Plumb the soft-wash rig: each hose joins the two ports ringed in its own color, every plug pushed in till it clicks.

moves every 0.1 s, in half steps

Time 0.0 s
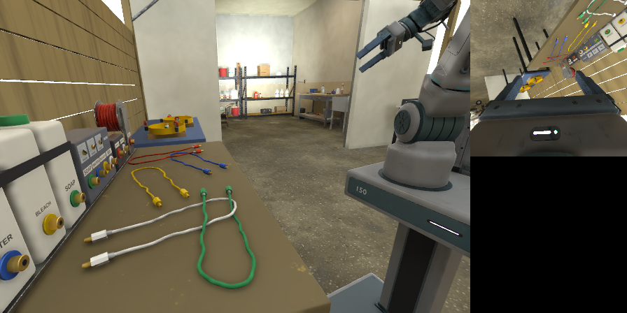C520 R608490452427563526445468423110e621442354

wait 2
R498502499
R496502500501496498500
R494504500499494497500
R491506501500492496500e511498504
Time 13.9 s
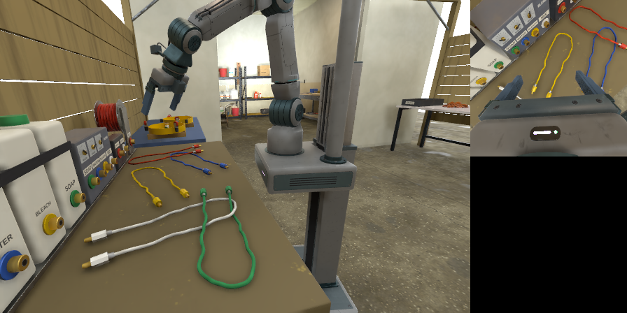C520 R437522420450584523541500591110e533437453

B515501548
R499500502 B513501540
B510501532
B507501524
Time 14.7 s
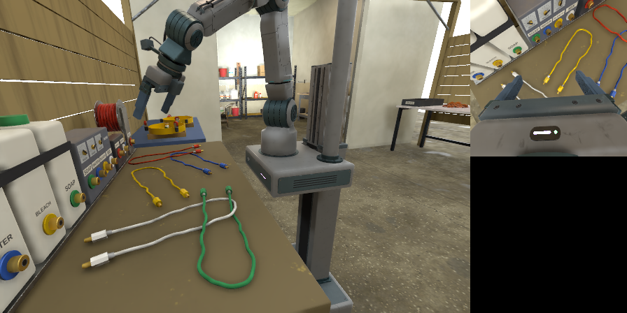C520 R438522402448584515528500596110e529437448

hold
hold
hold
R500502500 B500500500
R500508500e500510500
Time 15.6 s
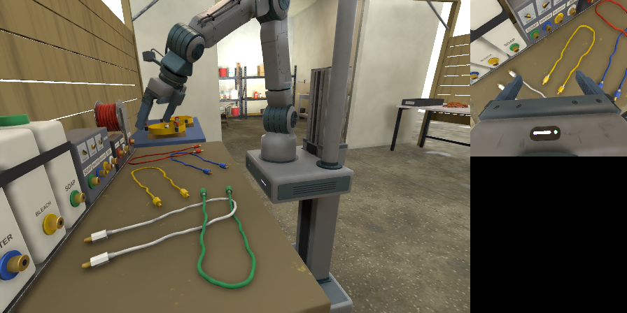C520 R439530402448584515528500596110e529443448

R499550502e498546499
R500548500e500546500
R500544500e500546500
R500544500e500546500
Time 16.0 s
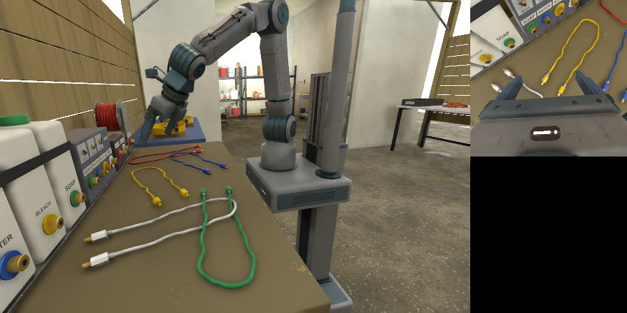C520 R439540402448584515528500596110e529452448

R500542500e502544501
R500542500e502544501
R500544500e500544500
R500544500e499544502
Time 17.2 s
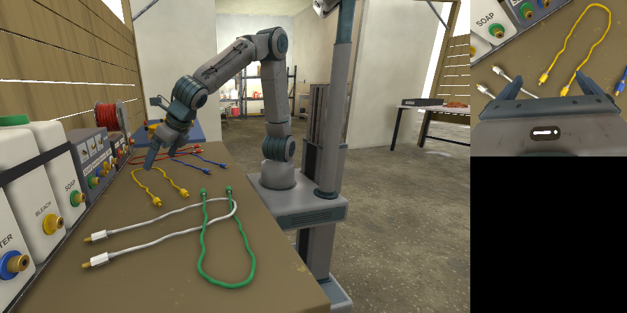C520 R439557402448584515528500596110e529473448

hold
R501502503500502500460
R507504503500508500460
R515508506500516500460
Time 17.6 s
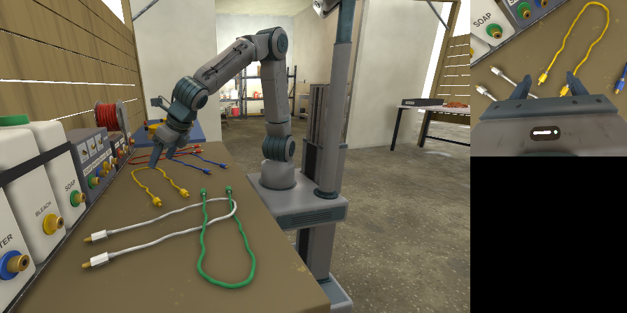C520 R439558402448584517531500595070e529473448

R524514505500524500470
R530518510500530500500
R535520510500536500500
R539520511501538498500
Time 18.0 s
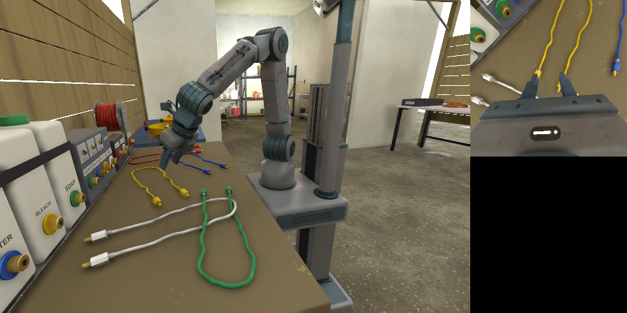C520 R446561404453584528551500586042e529473446

R539522509501540498500
R539522511501540498500
R539522511500538500500
R537522510500538500500
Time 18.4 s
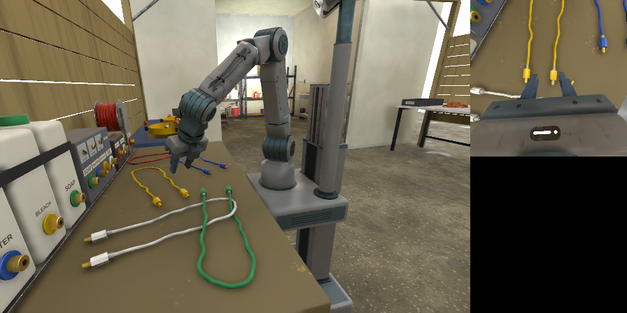C520 R454566406463584540572500569042e528474442

R538522508500538500500
R538522508499540497500
R539524509499540497500
R538524508498538499500
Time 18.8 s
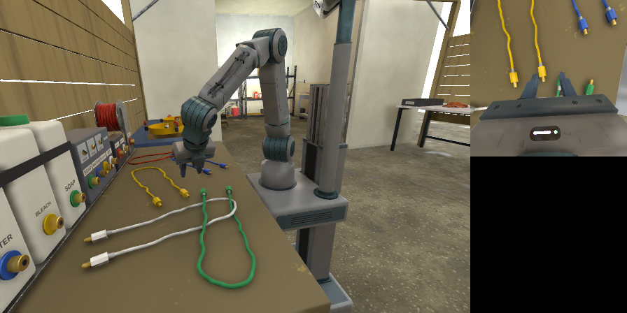C520 R461570408475584548589500546042e526475438

R534524507500534500500
R529520507501532498500
R522518504501526498500
R516512502500518500500
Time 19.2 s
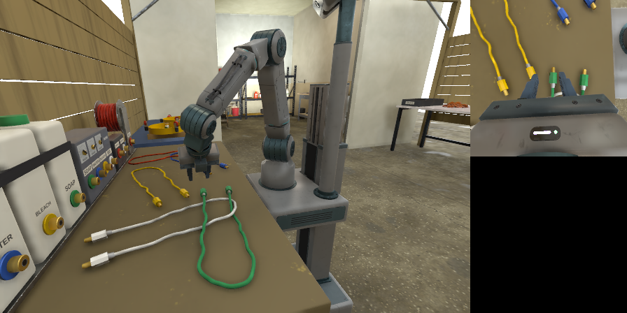C520 R467574409486584552596499527042e525477435

R510506502500510500500
hold
hold
R503516503498502499500
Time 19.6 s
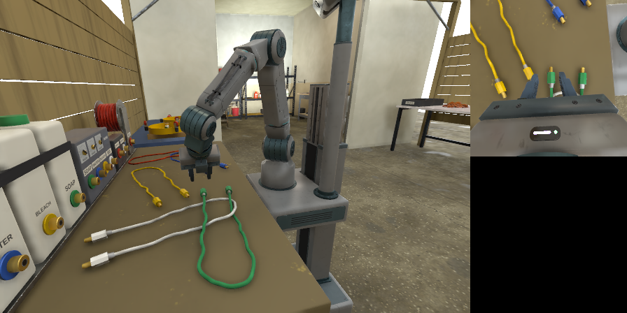C520 R468575409487584552597499524042e525477434

R507532505496506499500
R506546507494508498500
R505548504494508500500
R503548503496506500500
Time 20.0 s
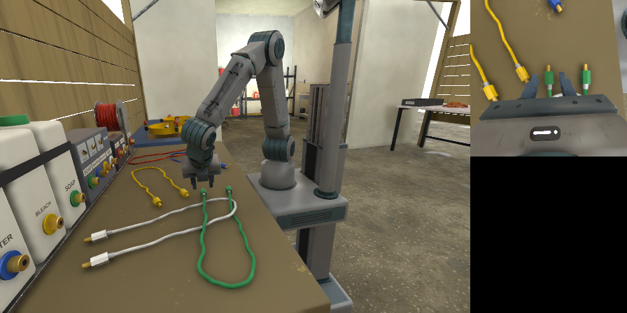C520 R469584410491586550598499519042e523478432

R502542501
R500532500498502499500
R500522500
hold
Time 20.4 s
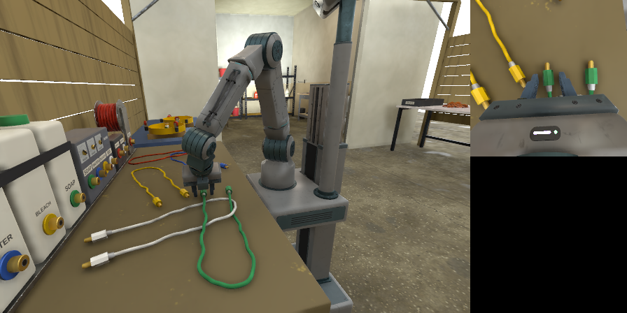C520 R469590410492587549598499518042e521480428

hold
R500500500
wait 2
R500500500500500500460
R500500500500500500460
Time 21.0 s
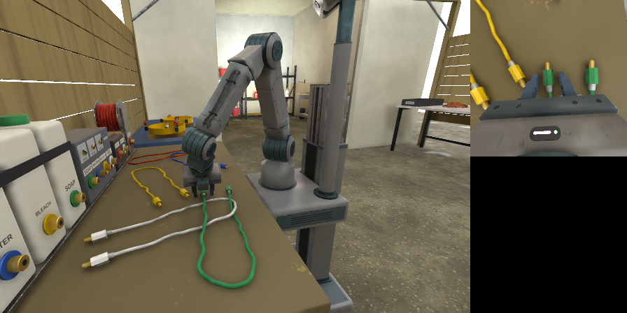C520 R469590410492587549598499518032e521480428

R500500500500500500468
hold
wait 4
R496478500500496500500
R491458501500492500500
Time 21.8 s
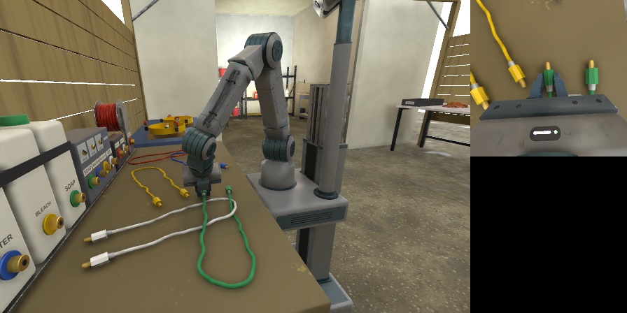C520 R469589410491587549598499519021e521479429

R485446500500484500500
R480448503502474501500
R471452502501466503500
R462456502501462503500
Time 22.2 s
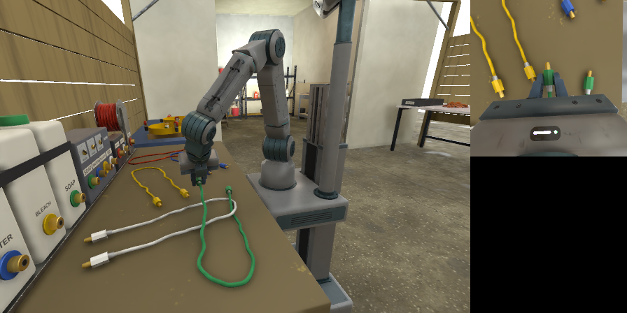C520 R465579410483587547594500535021e525476435

R454464501499462502500
R448472501500462500500
R443480503499462502500
R441486502499462502500
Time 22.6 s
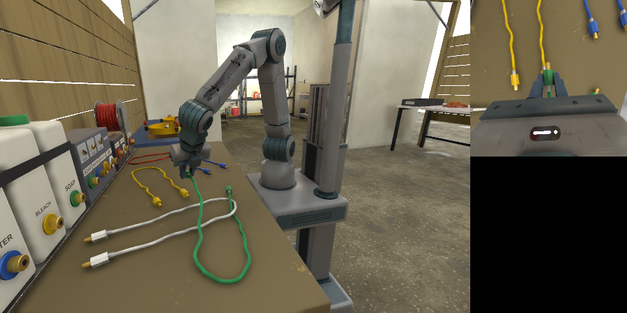C520 R455573411471586541581500558021e526475440

R441490502499462502500
R441492502501462503500
R441494502501462503500
R442496500499462502500
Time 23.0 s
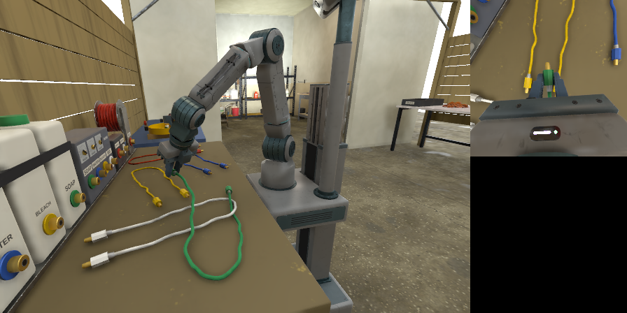C520 R443571411460586532563501578021e524475442

R442498500499462502500
R442498500499462502500
R442498500499462502500
R442498500497462501500
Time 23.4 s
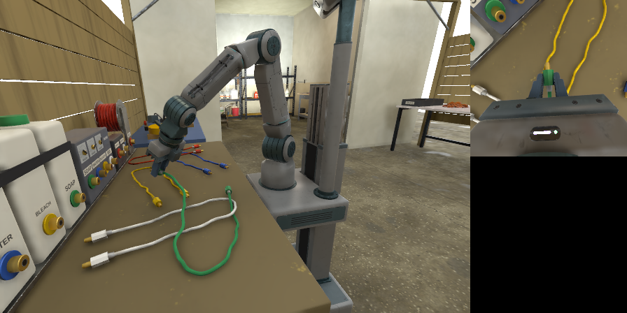C520 R431571411452586520540501591021e522475443

R444500499497462501500
R445500498499462502500
R443500497499462502500
R443502497499460502500
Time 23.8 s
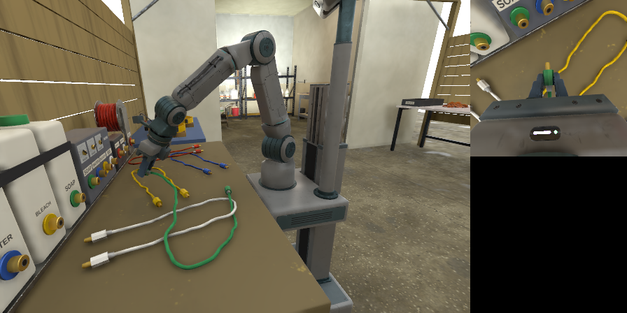C520 R419571411448585506515502599021e517476444

R443504497497460501500
R447506494497462501500
R450510491499466502500
R456514491499470502500
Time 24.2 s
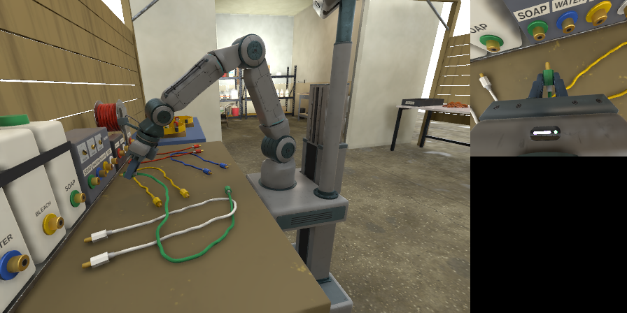C520 R408572410448585491489504599021e509478447

R463516490500478500500
R469514492500488500500
R481510494500494500500
hold
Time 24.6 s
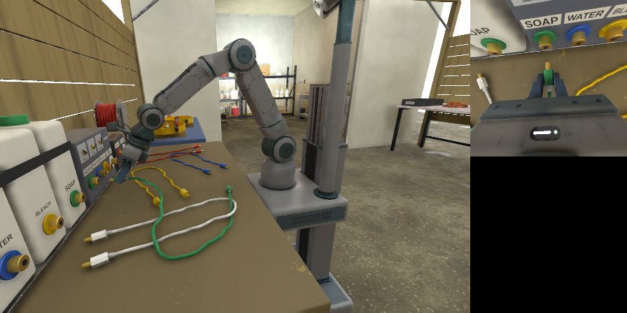C520 R402575408449585486479504598021e502481448

hold
hold
hold
R491496496501500498500
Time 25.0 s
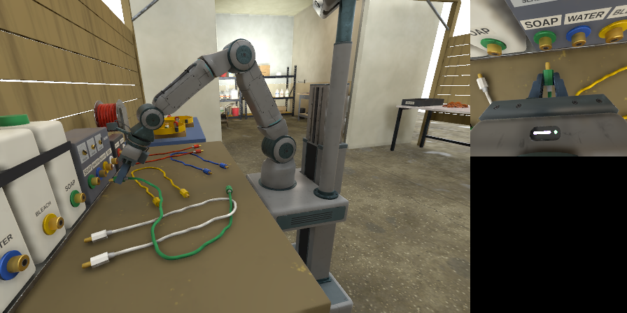C520 R402575408449585486479504598021e502481448

R479494494501500496500
R471496493
R471498493
R474500494
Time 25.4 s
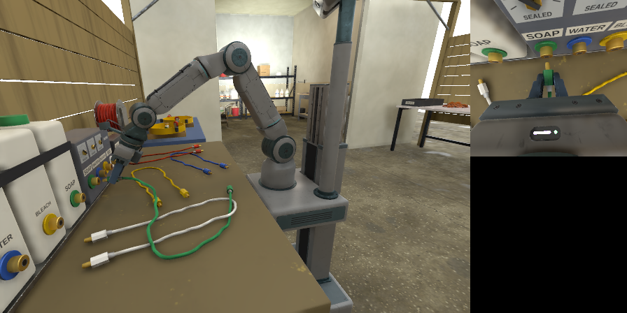C520 R397575407451586486479504598021e498483447

R476502495
R476502495
R478498496
R480500496
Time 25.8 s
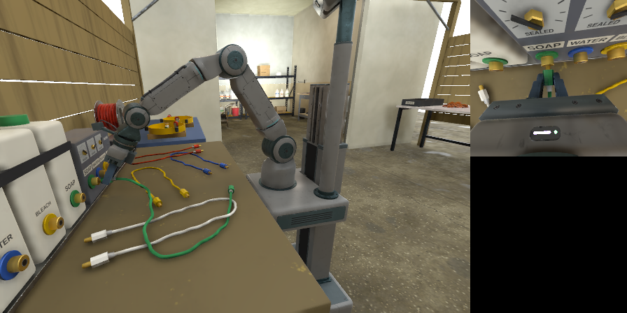C520 R393575406451586486479504598021e494485446

R482500497499500502500
R482500497499500504500
R480500496
R480500496
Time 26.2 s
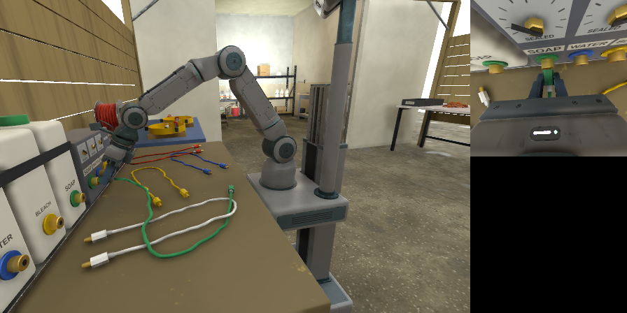C520 R392575406451586486479504598021e493486446

hold
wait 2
R486500499
R486500499499500502500
R483500500499500504500
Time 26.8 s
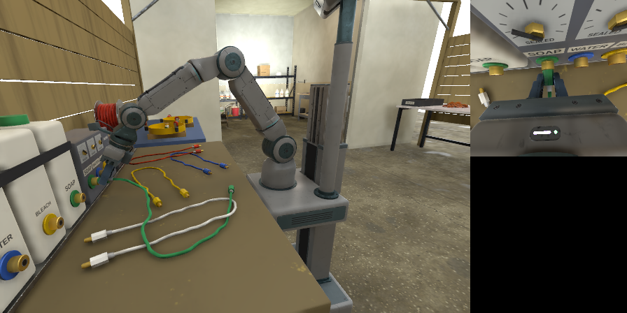C520 R391575406451586486479504598021e493486446

R481502499499500508500
R486502499500500506500
R490500498499500502500
R498500499
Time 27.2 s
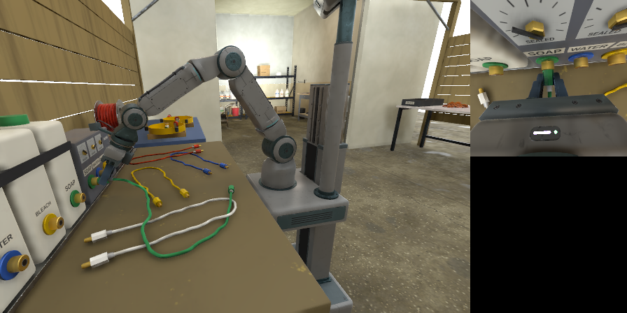C520 R391575406450585486478504598021e493486446

R504500500499500497500
R506500500
hold
hold
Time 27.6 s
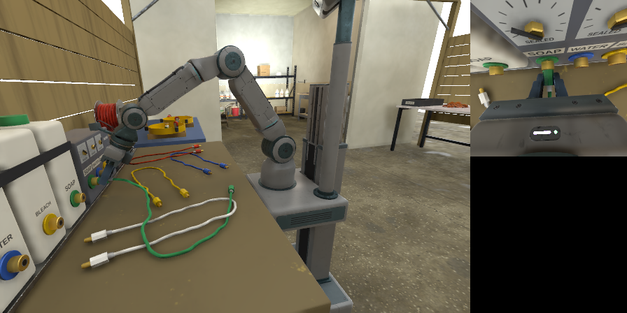C520 R391575406450586485479504598021e493486446

R504500501501502498521
hold
R502498501
hold
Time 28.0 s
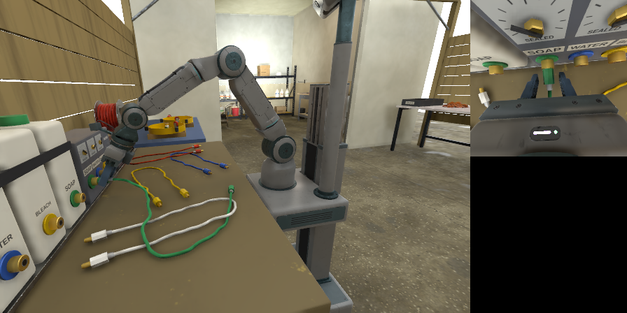C520 R391575406451586486479504598042e494486446

R506488502
R516470504
R529452507500504500500
R541442512500514500500
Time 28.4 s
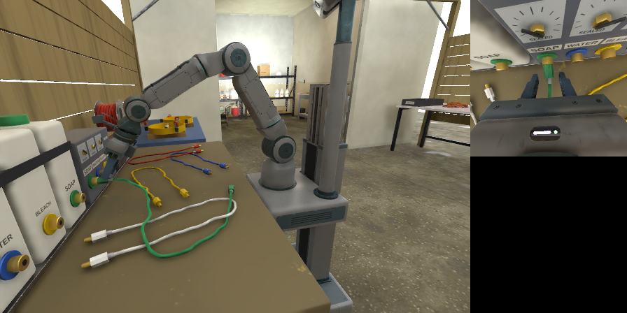C520 R395568407450586487481504598042e498483447

R553450513502526501500
R565466511502534501500
R574484510501538498500
R576492509501538498500
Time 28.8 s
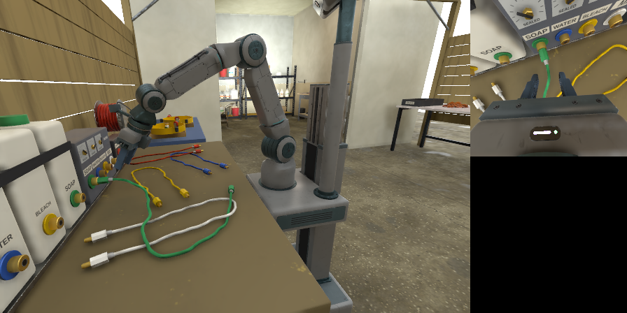C520 R408562409449586499505503600042e511478446

R576496509503540499500
R577498507502540501500
R577500507500540500500
R579500508501538498500
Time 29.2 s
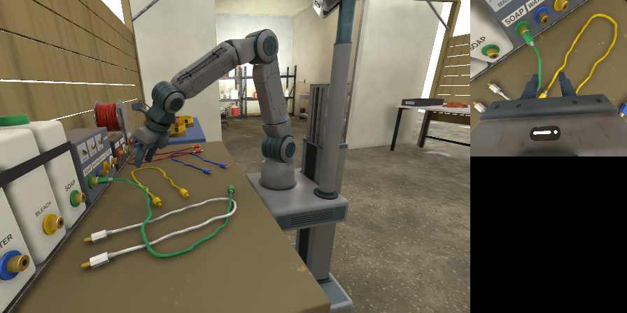C520 R424561410450586514531503595042e520475446

R579500508501538498500
R578500505501540498500
R578500505501540498500
R578500503501538498500
